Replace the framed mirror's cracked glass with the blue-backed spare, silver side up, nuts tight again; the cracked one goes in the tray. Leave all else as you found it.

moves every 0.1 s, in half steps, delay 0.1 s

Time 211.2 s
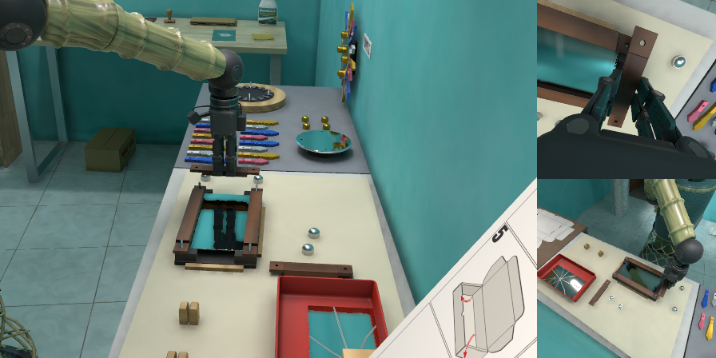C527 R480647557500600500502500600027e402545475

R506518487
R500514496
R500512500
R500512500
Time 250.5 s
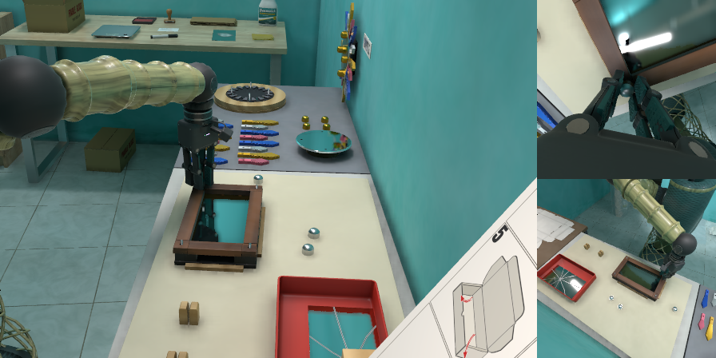C527 R465653553499600500427500431020e416568446

R499498502500610500500e474452527
R499498502498610499500
R501498503500608500500e470452533
R501498503500608500500e470456533
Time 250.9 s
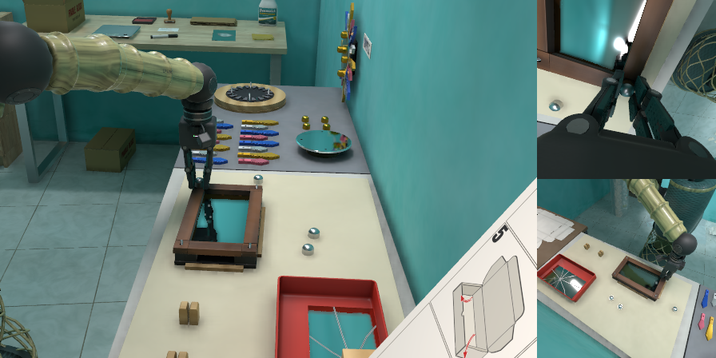C527 R465654553500600500400500508020e411558452

R500498500500610500500
R499498502500608500500e464452544
R499498502500610500500
R499498502500610500500e461454553
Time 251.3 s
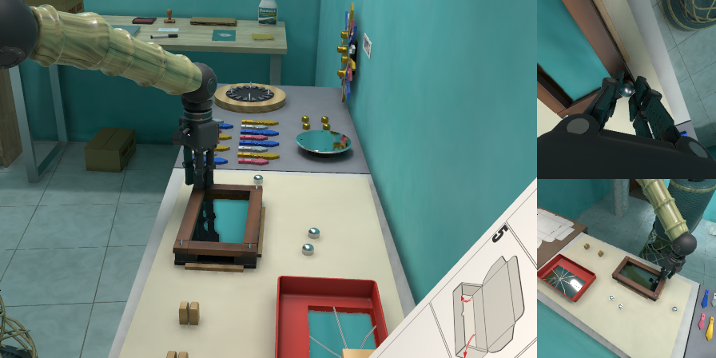C527 R465654553499600501439499580020e404548460

R499496502498610499500
R499496502498610499500e458458561
R499496502500608500500
R499496502500608500500
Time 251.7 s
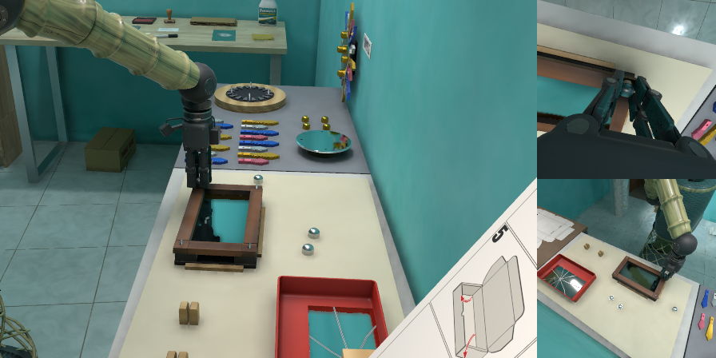C527 R465654553500600500519500598020e395538473

R499496502500610500500e453468574
R501496503500610500500
R501496503500598500500
R501496503498560499500e474488543
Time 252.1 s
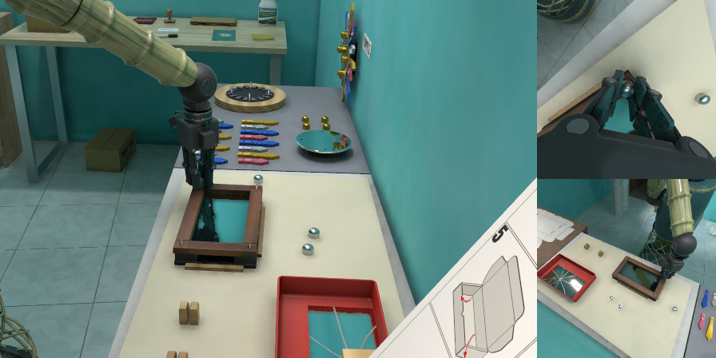C527 R465654553499600500585500553020e385532488

hold
hold
R499496502501490498511
R499496502500452500500
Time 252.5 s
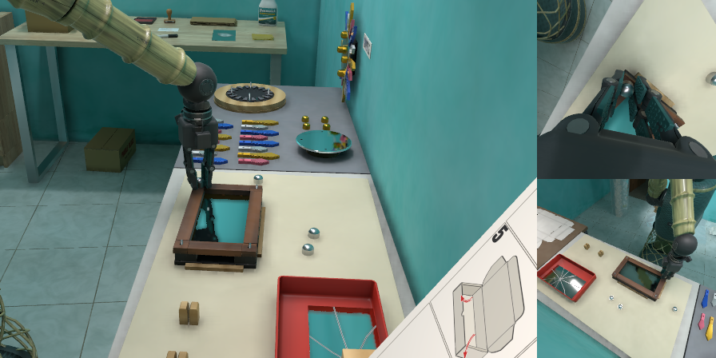C527 R465654553500600500593500538020e382530494

R500498500500410500500
R502502497500394500500e547526423
R501502498500392500500
R499500502500390500500e545536429
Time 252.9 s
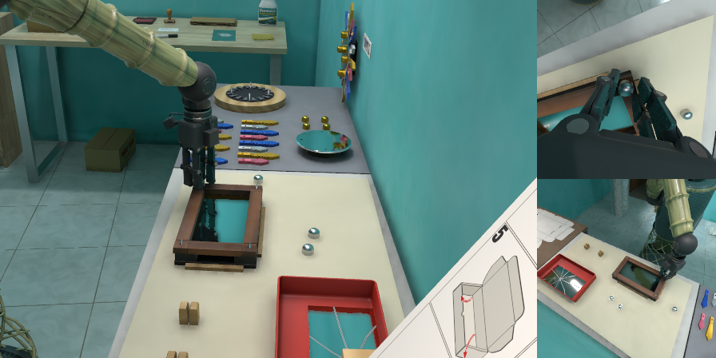C527 R465653553500600500558500581031e389533483

R499500502500390500500
R500500500498390499500e546542436
R501500498498392499500
R500502500500392500500
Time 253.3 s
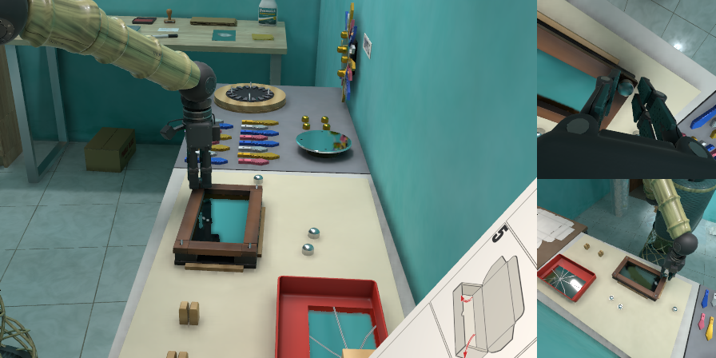C527 R465653554500600500468500595031e398541468

R499502502499392502500e540550449
R500500500499390502500
R501500498500390500500e536550456
R498500499500392500500
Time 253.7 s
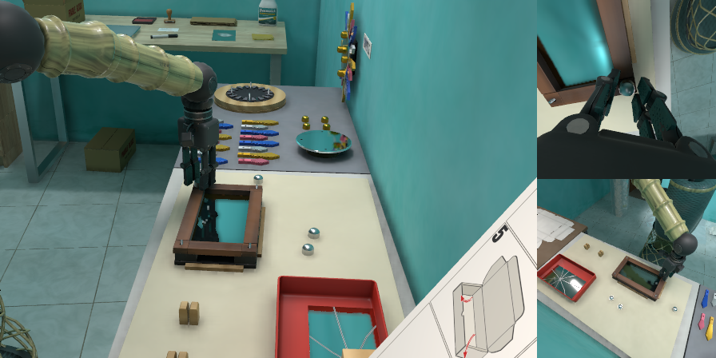C527 R465653553500600500409500541031e407552457

R499500502500390500500e530550467
R501500503500390500500
R500502500500392500500e527548472
R498500499498390499500
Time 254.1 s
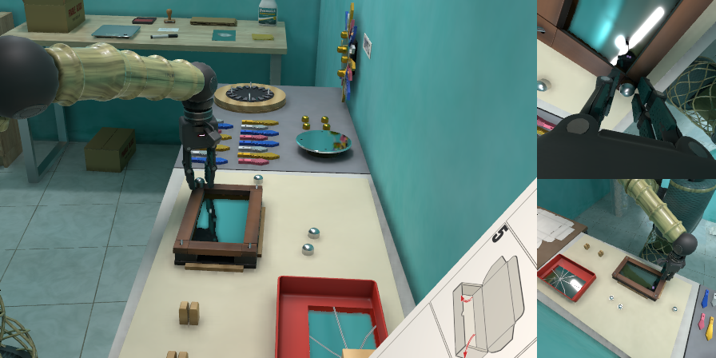C527 R465653553500600500409500459031e413562449

R500500500498390499500e524546480
R499500502500394500500
R500502500500396500500e520544482
R500500500500396500500
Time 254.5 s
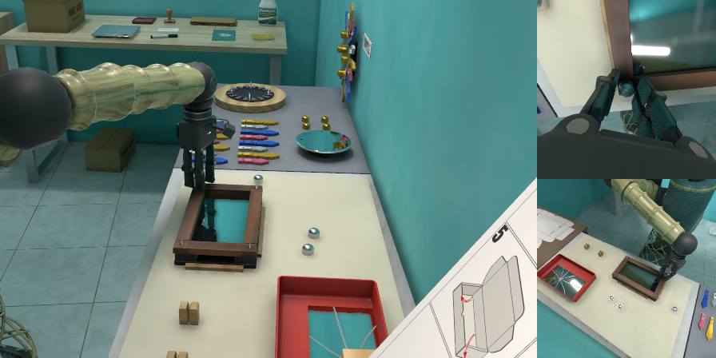C527 R465653553500600500468500405031e418572444

R499500502499396502500e516540489
R500500500498396499500
R500502500500398500500e515538490
R499498502500428500500
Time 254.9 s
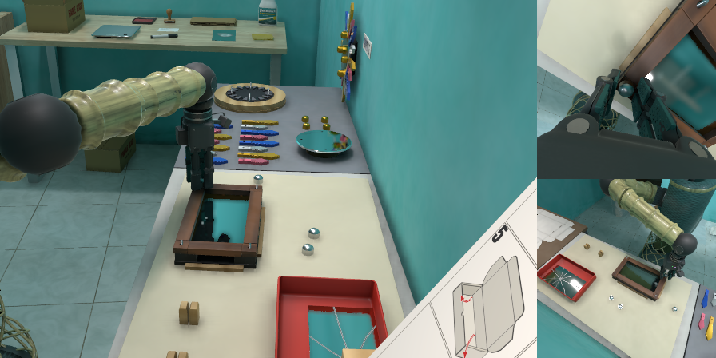C527 R465653553500600500546500411031e422581441

R500502500500470500482
R499500502500524500500e498494503
R499500502500574500500
R500500500500600500500e487466511
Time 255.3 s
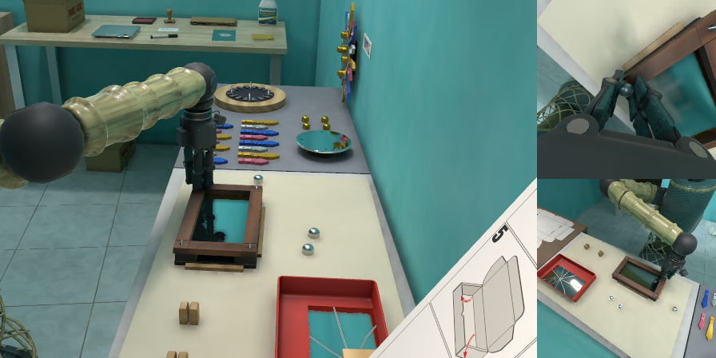C527 R465653553500600500551500414020e423583441

R500500500500606500500
R500498500500604500500e484462511
R500498500500604500500
R500498500500604500500e482460517
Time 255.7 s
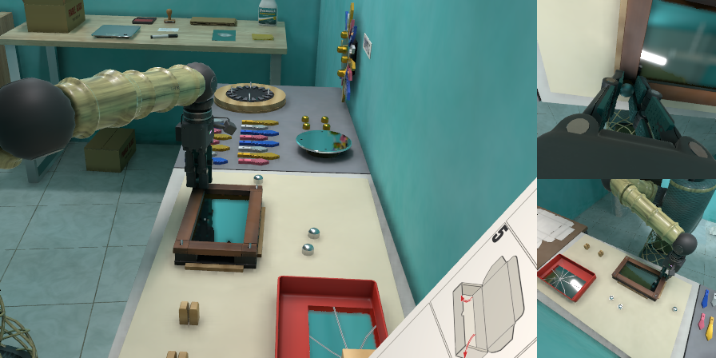C527 R465653553500600500474500403020e420576443

R500498500500608500500
R500498500500610500500e478456522
R501498503500610500500
R501498503500610500500e476454528
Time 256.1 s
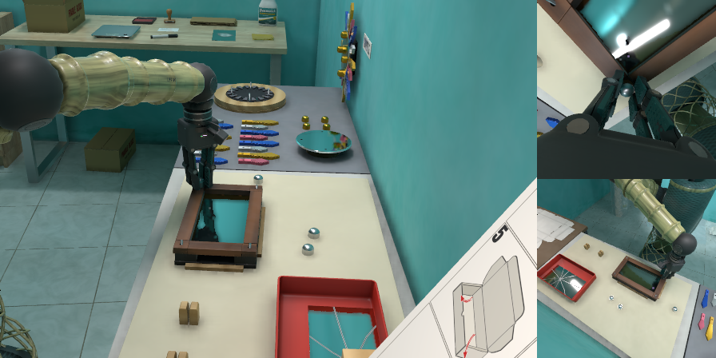C527 R465654553499600500411500454020e415566447

R499498502498608499500
R500498500498610499504e470452533
R500498500500610500500
R502498501500610500500
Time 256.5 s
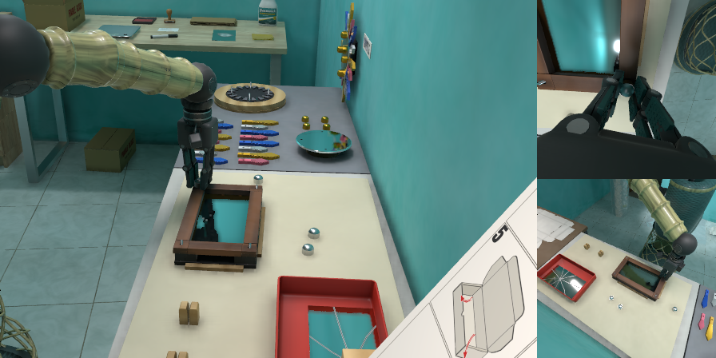C527 R465654553500600500406500535020e409556453

R501498503500608500500e466452545
R501498503500608500500
R499498502500608500500e462454552
R499498502498610499500
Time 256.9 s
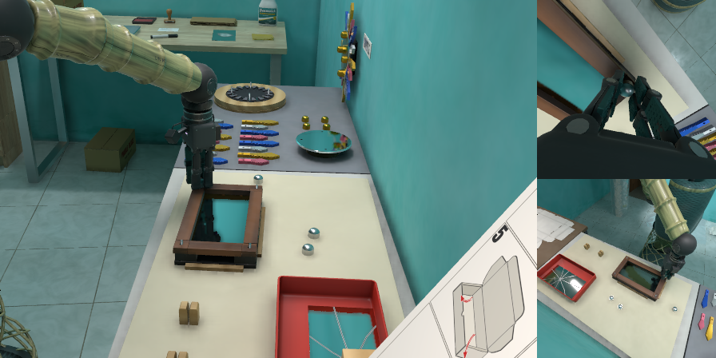C527 R465654553499600501463499593020e402545463

R499498502498608499500e457458563
R499498502500608500500
R499498502500610500500
R499498502498608499500e454468572
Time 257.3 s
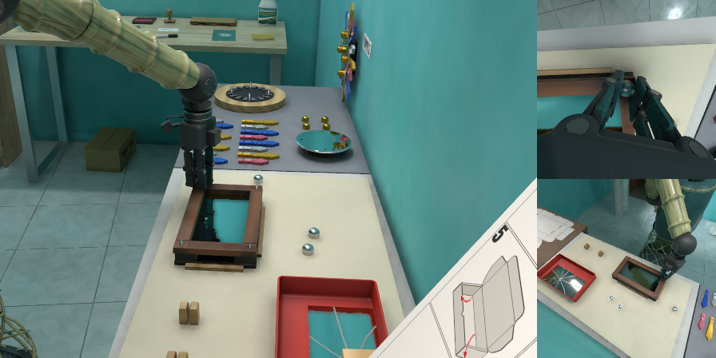C527 R465654553499600501545500589020e393536476

R499498502498608499500
R501498503500588500500
R501496503500544500500
R501496503500512500500
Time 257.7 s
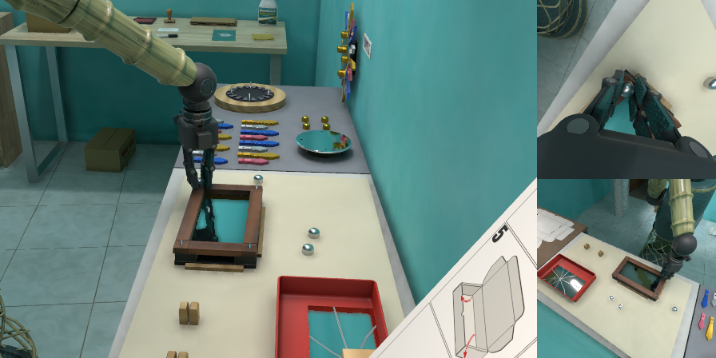C527 R465654553500600500592500539020e384531491

hold
hold
R499500502500500500500
hold
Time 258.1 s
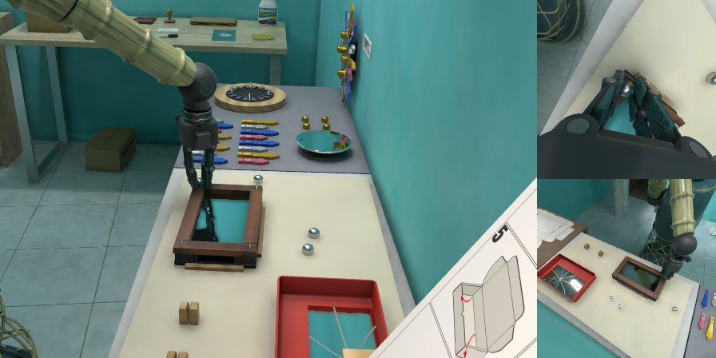C527 R465654553500600500593500537020e383531493

hold
hold
R499498502500450500511
R499498502500404500500
R499498502500388500500e548526421
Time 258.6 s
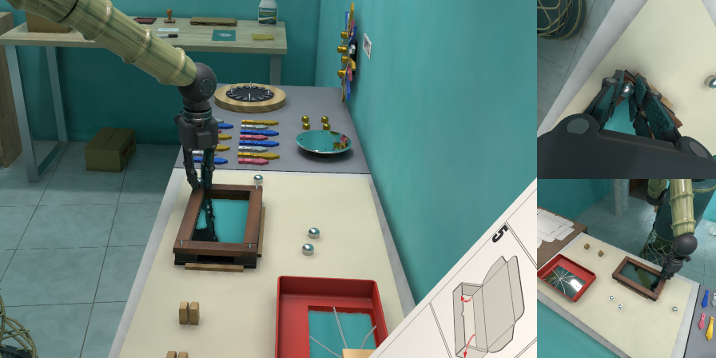C527 R465654553500600500587500549021e384531491

R500500500500388500500
R501500498500390500500e547536426
R500500500500390500500
R500500500500392500500e546542436
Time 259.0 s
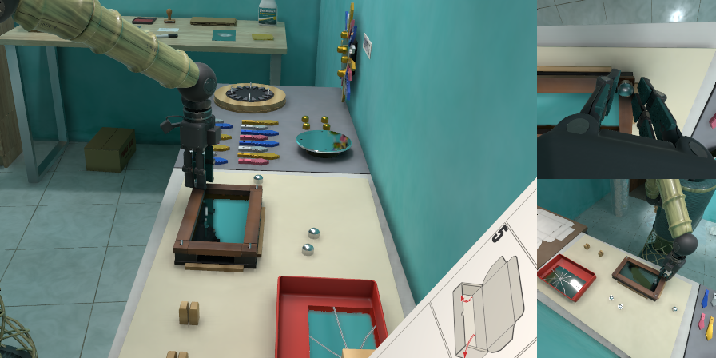C527 R465653554500600500520500598031e394537474

R500500500500392500500
R500500500500390500500e540548445
R500500500498392499500
R500502500498390499500e537550455
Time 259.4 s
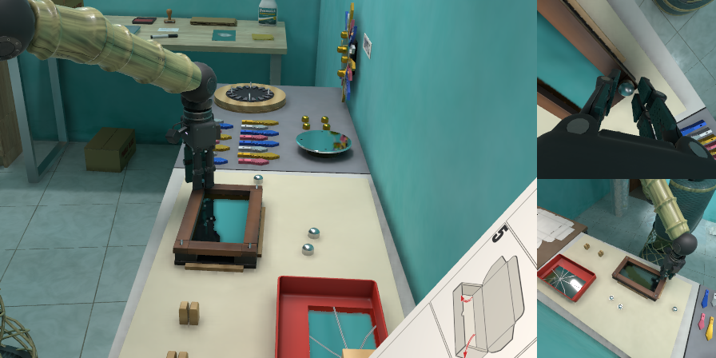C527 R464653554500600500441500581031e403547461

R499502502500392500500
R501502498500392500500e533552461
R500500500500390500500
R499500502499390502500e528548473
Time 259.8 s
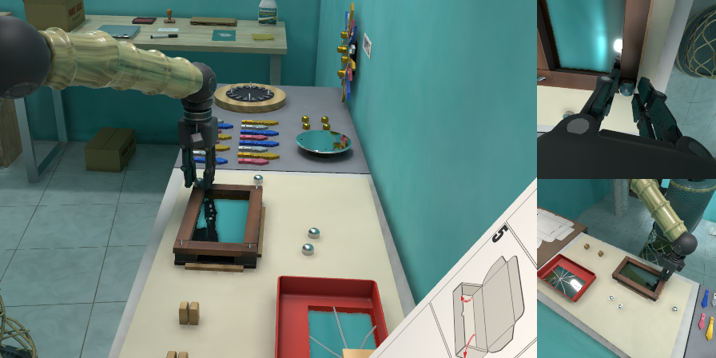C527 R465654553500600500401500510031e411558452

R500500500500400500500
R500500500500438500500e514528485
R500500500500486500482
R499500502500544500500
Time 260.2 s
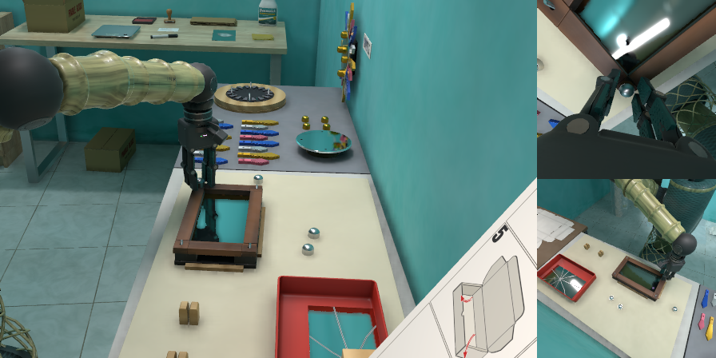C527 R465654553500600500417500445031e415566447

R499498502500588500500e480462521
R499498502500606500500
R500498500500610500500e471452532
R500498500500610500500
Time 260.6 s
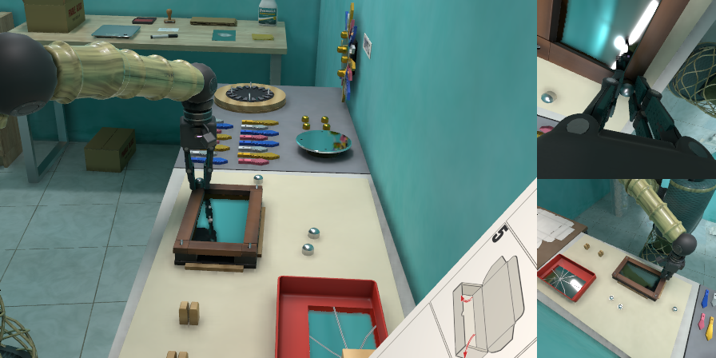C527 R465654553500600500400500495020e412560451

R500498500500610500504e469450540
R499498502498610499500
R499498502498610499500e464452548
R499498502500610500500
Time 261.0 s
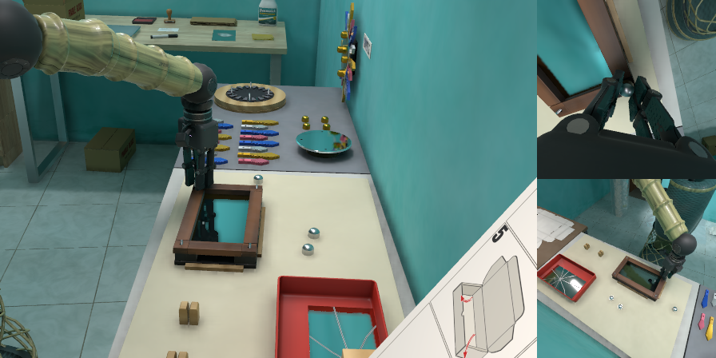C527 R465654553500600500430500571020e405549459

R499498502500610500500
R499496502500612500500e456456560
R501496503500606500500
R500500500500480500490
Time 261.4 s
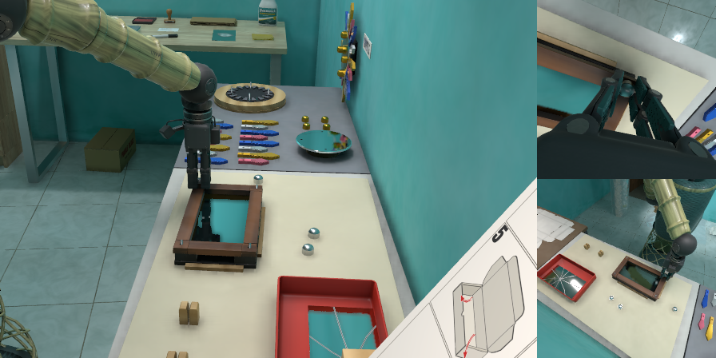C527 R465654553500600500505500600022e396540471

hold
hold
hold
hold
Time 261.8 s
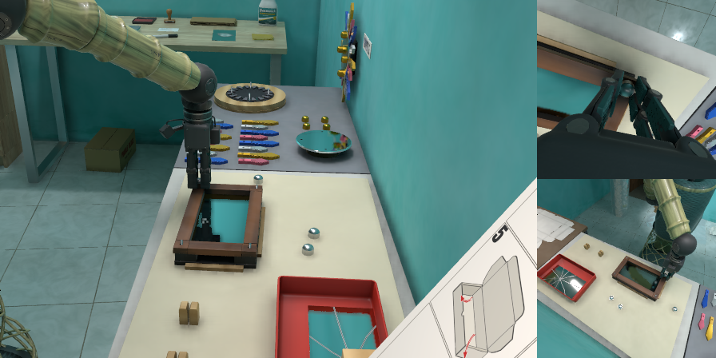C527 R465654553500600500497500600021e397540470

R500500500500500500500
hold
hold
hold
R500500500500500500511
